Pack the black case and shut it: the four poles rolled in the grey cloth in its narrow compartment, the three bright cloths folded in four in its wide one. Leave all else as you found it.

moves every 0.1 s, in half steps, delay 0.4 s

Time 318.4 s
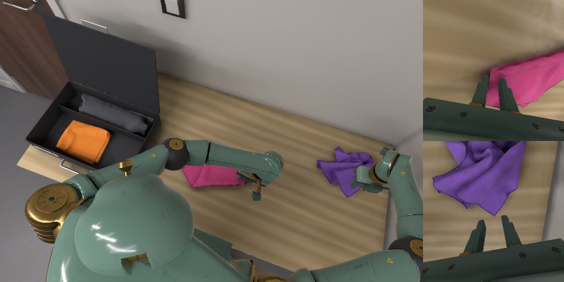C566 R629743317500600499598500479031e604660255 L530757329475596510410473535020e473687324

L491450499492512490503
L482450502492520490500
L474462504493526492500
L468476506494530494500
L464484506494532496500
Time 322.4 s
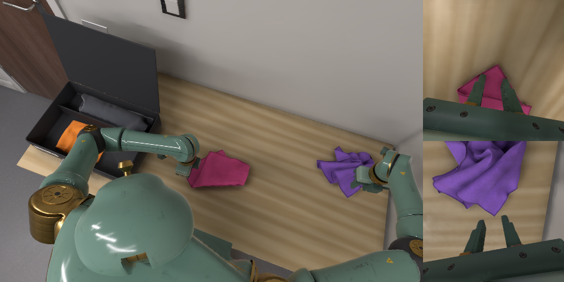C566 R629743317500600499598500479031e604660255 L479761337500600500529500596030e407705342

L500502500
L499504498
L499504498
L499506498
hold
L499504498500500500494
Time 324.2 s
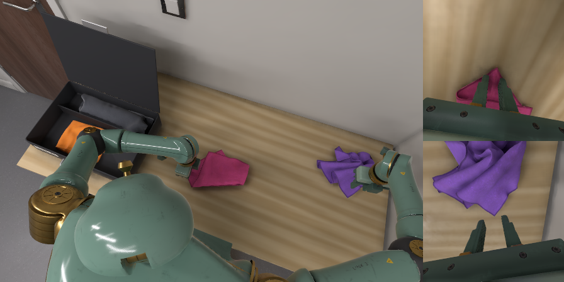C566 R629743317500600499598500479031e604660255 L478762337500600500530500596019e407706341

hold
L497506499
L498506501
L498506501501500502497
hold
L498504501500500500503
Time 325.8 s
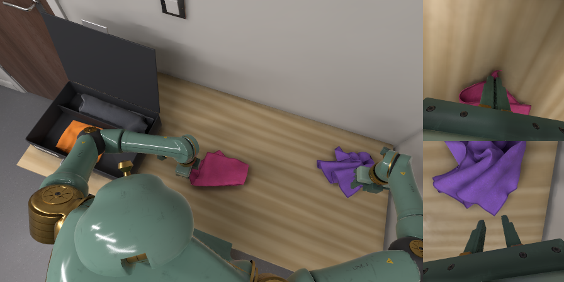C566 R629743317500600499598500479031e604660255 L479762337500600500529500596003e407706342

hold
R497498499 L500496500
R494496500 L502486499
R490492501501502502500 L508468499500502500500
R487490500502502506505 L512450498500504500500
R481486500504502507500 L515442499500504500500
R477484499504502507500 L515442499498504501500
R472480499503502508500 L515442499500506500500
R466476501503502509500 L515440499502506499500
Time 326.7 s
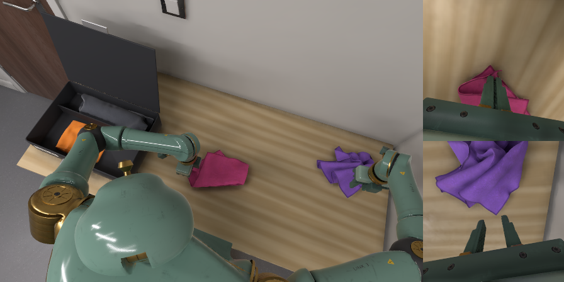C566 R627742317499600500598501478033e604660254 L480757337500600500530500595003e408704343

R462472500504504511500 L517440501503506497500
R458470499504504513505 L518440503504510494500e513470513
R456470502505504515500 L518440503506510492500e512474511
R454470503505504515500 L518440503506510492500
R454472503505504515500 L520442504506510494500
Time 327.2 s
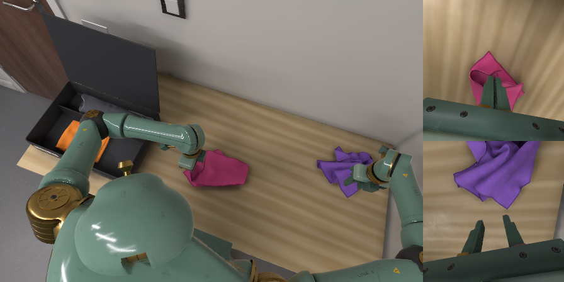C566 R618736317490599504597511476036e605658249 L485739338501600502535498594003e414691350

R456474502507504515500 L520440504506510494500
R456478502506502517500 L518440503506510492500
R457480504506502517504 L518440503506510492500
R458484506506502517500 L518442503504510492500e513470506
R460484505506502519500 L518440503504510492500e514472504
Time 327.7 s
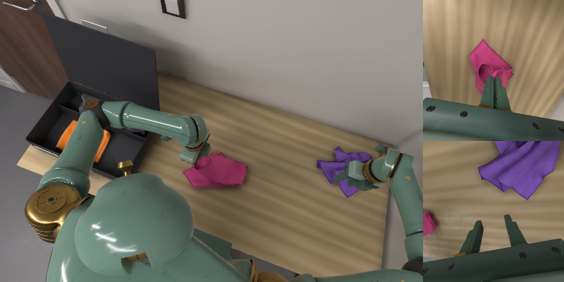C566 R606728318477597510593525473041e606657243 L490722339509599507543490590003e417681354

R459486503504502520500 L518440503506510494500
R460486505506500519500 L518440504508508493500
R460486505506500519500 L518442503506508492500
R460486505506502519500 L518440503506510492500
R460486505506502517500 L514440504506510494500e509470501
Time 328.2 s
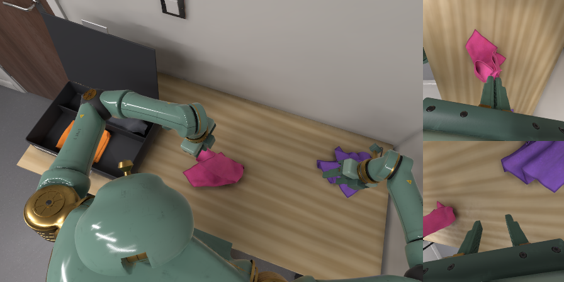C566 R596724319463592515588540473045e606657241 L495707339516598510550483585002e420674355

R459486503506502517504 L509438503506510494500e507472502
R460484505506502519500 L508438504508510491500
R460486505506502519500 L506438504508510493500
R460486505506502517500 L506438504508510493500
R460484505506502517500 L505438503508510493500
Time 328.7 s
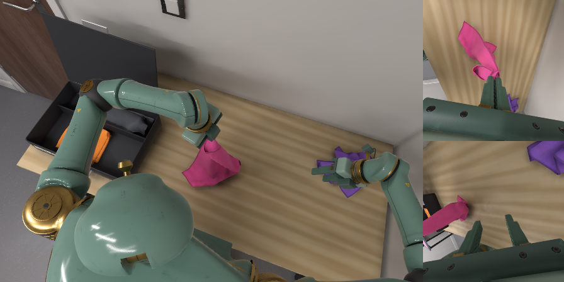C566 R585721321448583520579556475045e606658239 L500690341524596514556475579002e423664356

R461484504506502519500 L503438503508510493500
R463486504506502517500 L504438505508512493500e503476497
R465488503505502515500 L506436504508512491500e505478496
R470488504504502513500 L506438504508510491500e507476496
R476490504504500511500 L505438503508510493500
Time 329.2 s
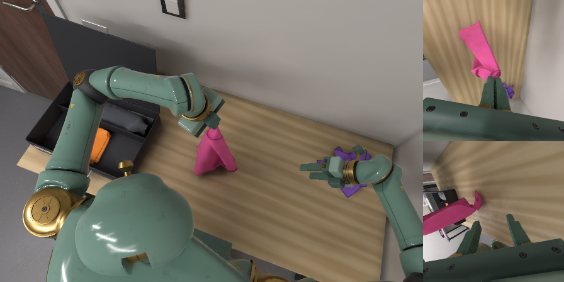C566 R574717322435572525568570477049e607661238 L501673342532593518561465571002e424654356

R480490503504500511500 L506438504508510493500
R482492502503500509500 L506438504506508494500
R485494501502502506500 L503444503506508494500
R491496499501502504500 L503458501506508494500
R496498499 L502474499
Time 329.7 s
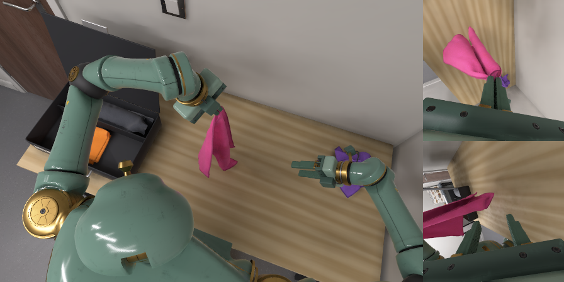C566 R565714324426562528558579479049e607662237 L503656343540589521565456562002e425646355

R496498499 L500488500
hold
hold
hold
hold
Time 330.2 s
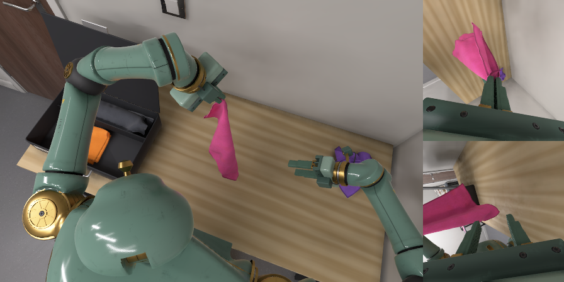C566 R563713324424558530554582479049e607663236 L504644344545586522567451556002e425640354

hold
hold
hold
hold
hold
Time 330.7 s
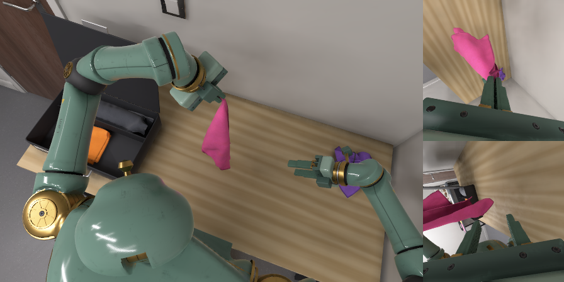C566 R563713324424558530554582479049e607663236 L504644344545586522566451556002e425640354

hold
hold
hold
hold
hold
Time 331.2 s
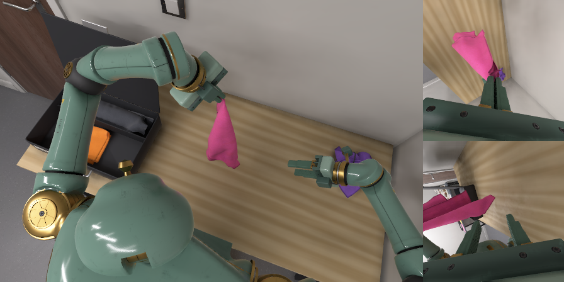C566 R563713324424558530554582479049e607663236 L504644344545586522566451556002e425640354

hold
hold
hold
hold
hold
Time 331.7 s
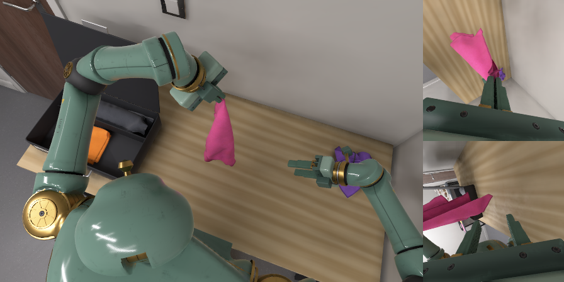C566 R563713324424558530554582479049e607663236 L504644344545586522566451556002e425640354

hold
hold
hold
hold
hold
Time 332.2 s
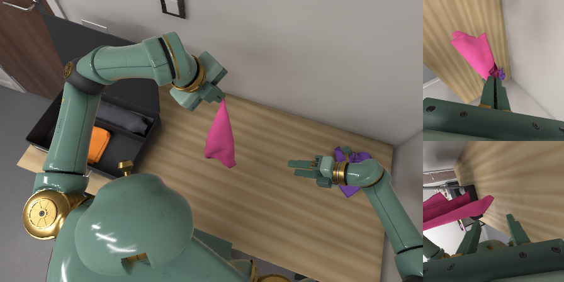C566 R563713324424558530554582479049e607663236 L504644344545586522566451556002e425640354

hold
hold
hold
hold
hold
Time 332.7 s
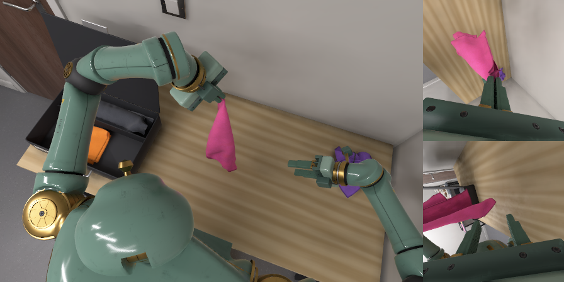C566 R563713324424558530554582479049e607663236 L504644344545586522566451556002e425640354

hold
hold
hold
hold
hold
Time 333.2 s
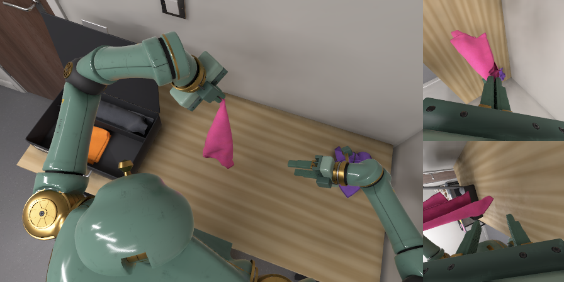C566 R563713324424558530554582479049e607663236 L504644344545586522566451556002e425640354

hold
hold
hold
L499498498502502499500
R498500501502498499500 L500498500502504499500
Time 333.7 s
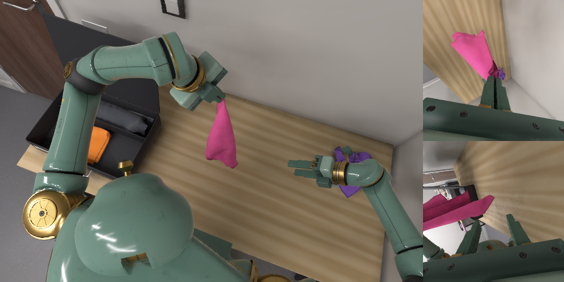C566 R563713324424558530554582479049e607663236 L504644344545586522566451556002e425640354

R496500501504496499500 L500498500500506500500
R493498504508494499500 L500498500500510500500
R491498505514492497500 L499500498500514500500
R487500506519490494500 L499500498500518500500e508522504
R484500508521486493500 L500498500500518500500
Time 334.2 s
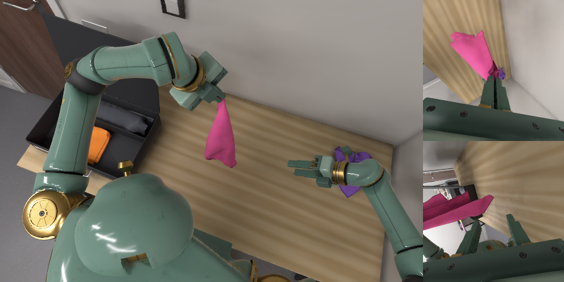C566 R562713324424558530555582481049e607663237 L504644344546586522567450555002e425640354

R482500510525484492500 L500500500500518500500
R481502513527482491500 L499500498500518500500
R479500511527482491500 L499498498502518499500
R479500511527484491500 L500498500502520499500
R480500511529482492500 L500498500500520500500
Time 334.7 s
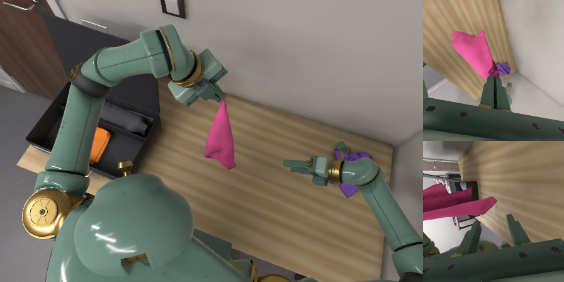C566 R559713326423556531560580503049e606664238 L504644344549586514576451543002e427645355

R480500511529482492500e499500511 L499498498500518500500
R479500511527482491500 L499500498500518500500
R479500511527482491500 L500500500500518500500
R480500511527484491500 L500498500500518500500
R480500511527484491500 L499498498500518500500e498500501
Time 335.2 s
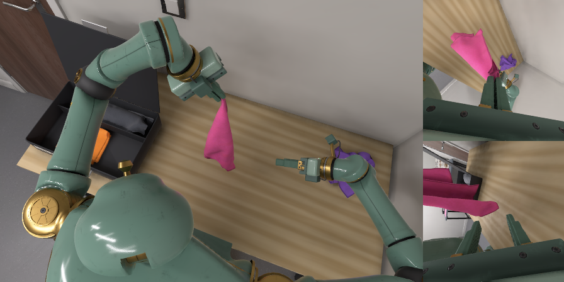C566 R554713329422554532563572531049e606665241 L504644344550586506582450530002e428648355

R480500509527482493500 L499500498500518500500
R480500509529482492500 L497500499500518500500
R480500511528482490500 L499498498500518500500
R479500511527482491500 L499498498502518499500
R479500511527482491500 L499498498502518499500e502500499
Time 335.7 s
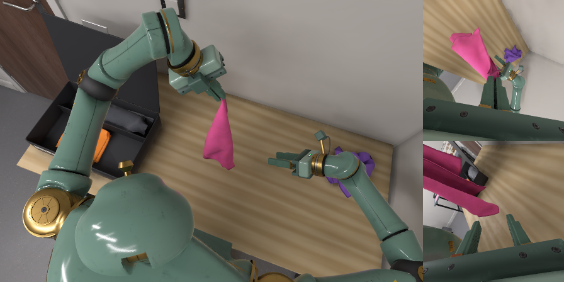C566 R548714332421552533560555558049e606666245 L504644344551586497586450515002e428650355

R480500511527482491500 L497498499500520500500e494492500
R480502509527484493500 L497498499500520500500
R480502509527484493500 L498500501500518500500
R482500510527484491500 L500500500500518500500
R484500510523484492500 L499498498500518500500e497494499
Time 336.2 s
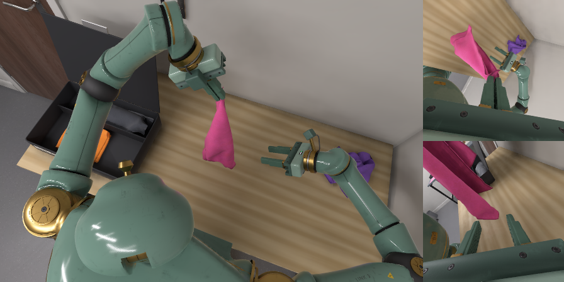C566 R542714336419550532551531580049e605669249 L504644344549586488587450500002e429651355

R485498507519488494500 L497498499500518500500
R487498504515492495500 L497498499500516500500
R490500501509494497500 L499500498500512500500
R496500501506496498500 L499500498500508500500
R498500501
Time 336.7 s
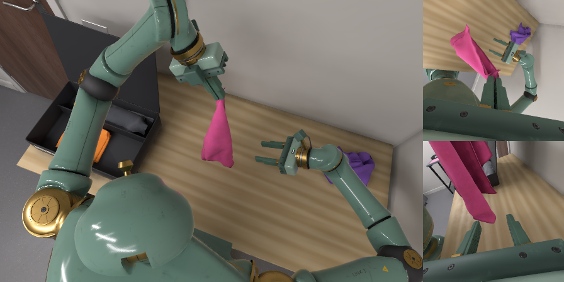C566 R537714339418547532539507592049e604672253 L504644344546586479585450484002e429649355

hold
hold
hold
hold
hold
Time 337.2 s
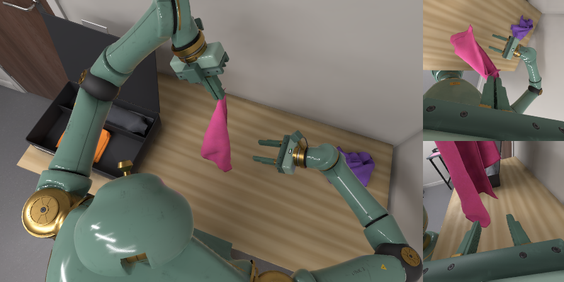C566 R536714339418547532536500593049e603673254 L504644344544586475584450478002e430649355

hold
hold
hold
hold
hold
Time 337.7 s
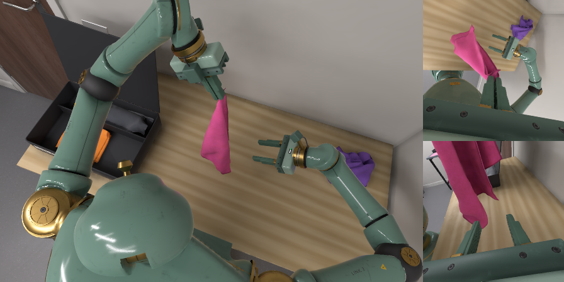C566 R536714339418547532536500593049e603673254 L504644344544586476584450478002e430649355

hold
hold
hold
hold
hold
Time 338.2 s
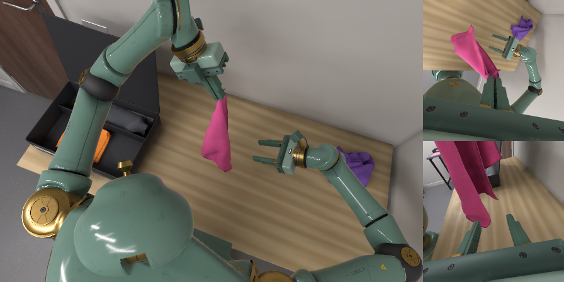C566 R536714339418547532536500593049e603673254 L504644344545586476584450478002e430649355

hold
hold
hold
hold
hold
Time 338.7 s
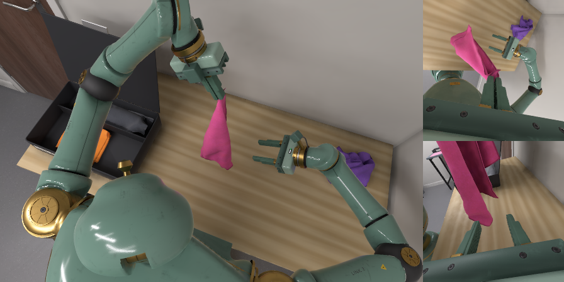C566 R536714339418547532536500593049e603673254 L504644344545586476584450478002e430649355

hold
R494498502500496500500
R489498506500492500500
R482500515500488500500
R475502519500482500500
R470502523500480500500
R470500523500478500500
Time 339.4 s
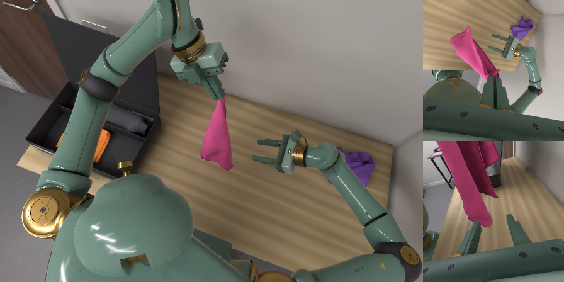C566 R535714339417547530534500594049e603673255 L504644344544586476584450478002e430649355

R470500523500478500500
R470502523500478500500
R469502521502478499500
R468504519502480499500
R465508516500482500500
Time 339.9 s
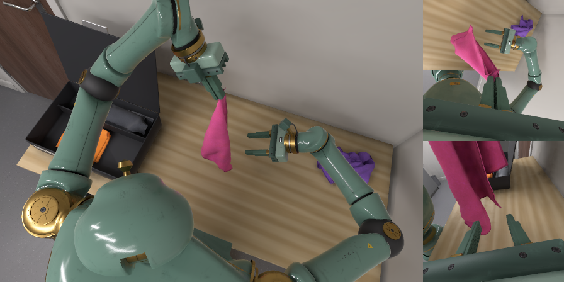C566 R528715345413547514516500599049e598675267 L504644344544586476584450478002e430649355

R464510512500486500503
R463512508500492500500
R461516504499498498496
R460518501e487506513
R463518498e491506509
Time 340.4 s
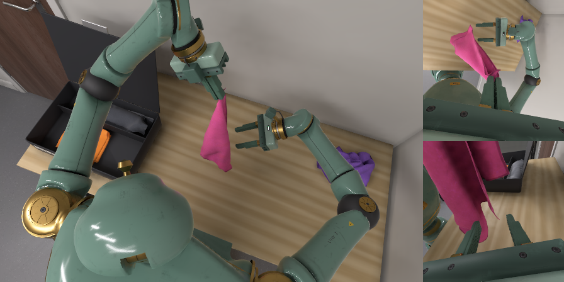C566 R518717351411546497496500600050e587676284 L504644344544586476584450478002e430649355

R472512499
R482508497
R493504498
hold
hold
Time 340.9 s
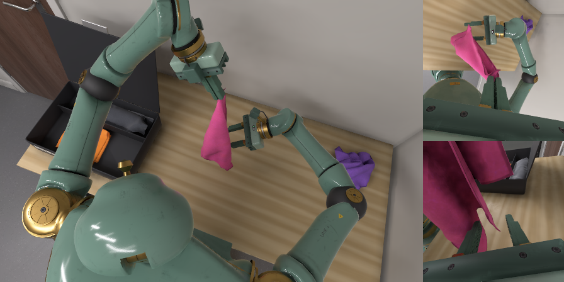C566 R508721351412547495495500600046e583678288 L504644344545586476584450478002e430649355

hold
hold
hold
hold
R497498499500500500484
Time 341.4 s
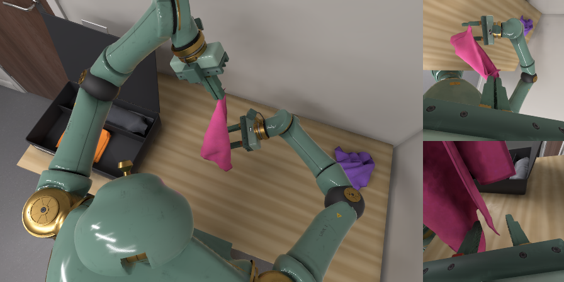C566 R507722351412547496495500600046e583679288 L504644344545586476584450478002e430649355

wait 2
R500500500
R500500500500500500485
hold
R499498498500500500485
hold
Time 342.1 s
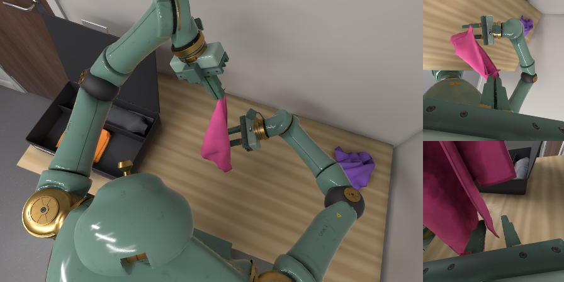C566 R507722351412547496495500600030e583679288 L504644344545586476584450478002e430649355

hold
hold
hold
hold
hold
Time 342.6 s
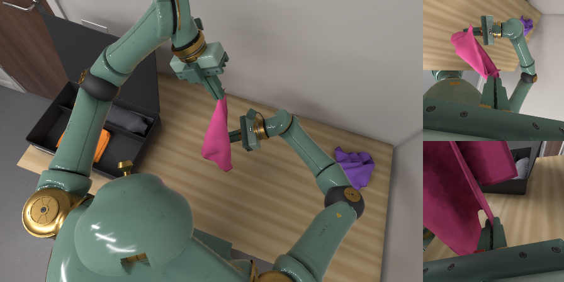C566 R507722351412547495495500600002e583679288 L504644344545586476584450478002e430649355

R504496499 L498500501500498500500
R508492497501502497500 L495500504501494502500
R514484497502506493500 L492502509501488502500
R520478496501508489500 L491504509501482504500
R523474494500508487500 L489504512501478504500
R526474496500508487500 L488504515501478504500
R526474496500508487500 L485504513499478504500
R526474496500508487500 L485504513499478504500
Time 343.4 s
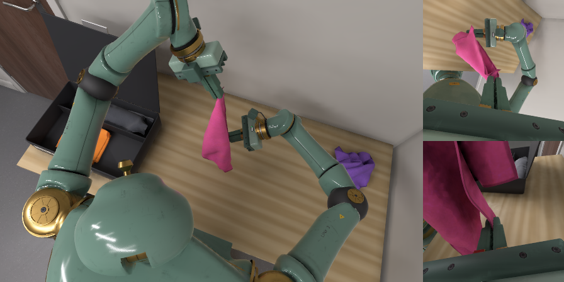C566 R509719351413550499498500600002e586676286 L503645346545587479586451483002e427649355

R526472496500508487500 L487504513499478504500
R526474496502508487500 L487504513499478504500
R524474496502508487500 L488506515501478504500
R526472496500510487500 L488504515501478504500
R525472494500510487500 L485504513499478504500
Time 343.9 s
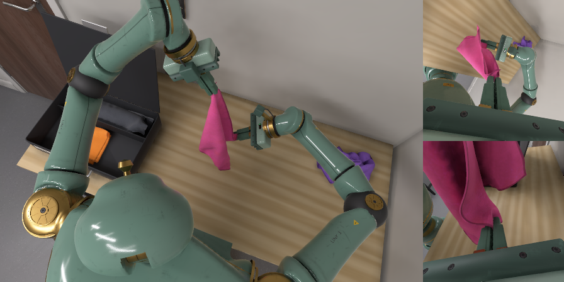C566 R516713350420559505505499600002e590669282 L499646349545588488589455500002e423647356

R525474494500508487500 L485504513499478504500
R526474496500508487500 L487504513499478503500
R526474496500510487500 L487506513499478504500
R524474496500510487500e506462485 L485508513501478504500
R524474496500508487500e504468488 L487510513501478504500
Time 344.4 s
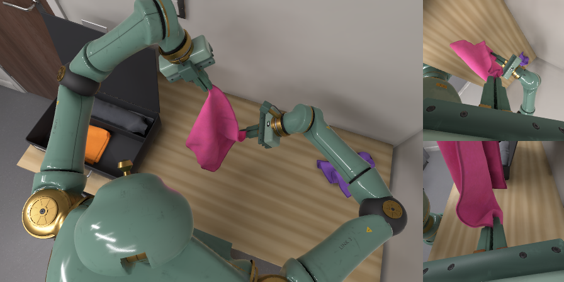C566 R524705349429570512514497599002e595658276 L496648354543590498588459521002e417645355

R524478496500508487500e503470489 L488514515497478503500
R522480497500508487500e503476489 L489518516497478503500
R520482497499506485500e501478491 L488524515497478503500
R520484497499506485500e498474494 L490530514495478504500
R519484500499506485500 L491532516492478503500
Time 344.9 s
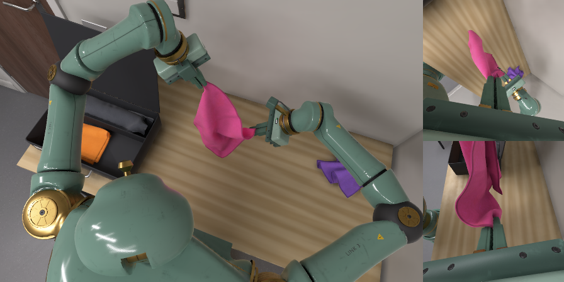C566 R530699348438577517521495598002e596652273 L493650357540592506584461538002e414643355

R519486500499506485500 L490532514492478503500
R518488498499508485500 L490534514495478504500
R518486498499508484500 L491532516495480504500
R520486497497506484500 L491534516494480502500
R518484498497506486500 L490534514494478502500
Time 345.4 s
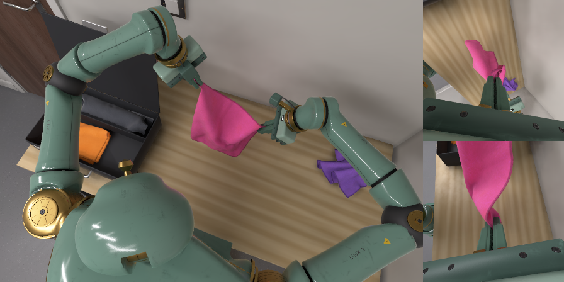C566 R536695348450584521527492596002e596644271 L490657362535593509575466557002e410646355

R518486498499506485500 L490534514494478502500
R518486498499506485500 L490532514492478503500
R518486498499506485500 L491532516492478503500
R518484498499508485500 L491534516495478504500
R518484498499508485500 L490534514495478504500
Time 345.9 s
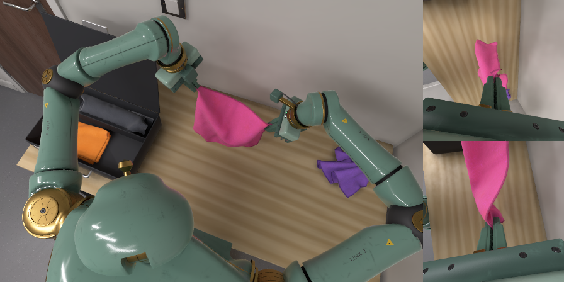C566 R542691348465591522532489594002e595637270 L487668367530595511561472574002e406650356

R520486497497506484500 L490532514494480502500
R518486498497506486500 L490532514494480502500e496520501
R516486499500506487500 L490530514494480502500
R514490497501504489500 L495522510496486501500
R508494497499502492500 L497512505498490501500
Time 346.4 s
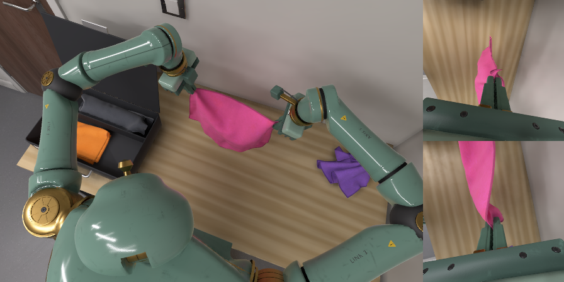C566 R547687347478595523536486592002e593633270 L484677371525596511547478586002e405653356

L498504501
hold
hold
hold
hold
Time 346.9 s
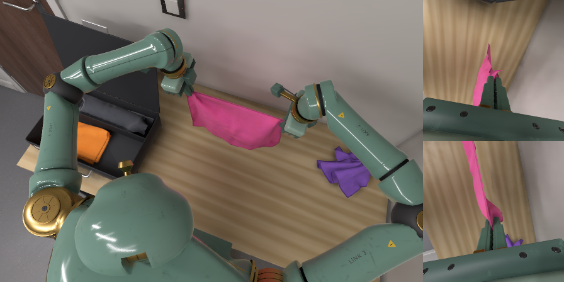C566 R551685347490597523538482591002e591629270 L483684374523597511533482593002e404656356

hold
hold
hold
hold
R499498498500502500500
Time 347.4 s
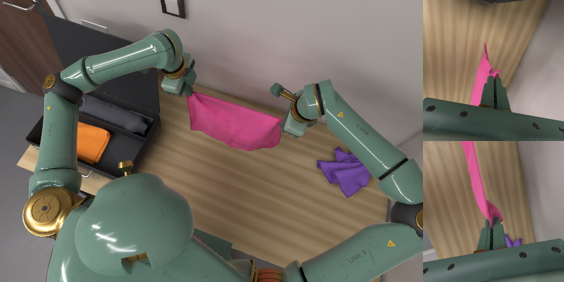C566 R551685347490597523538482591002e591628270 L482684374523597511533482593002e404656356

hold
hold
hold
R502500499499500498500 L499502498501500502500
R502502499499500496500 L499504498
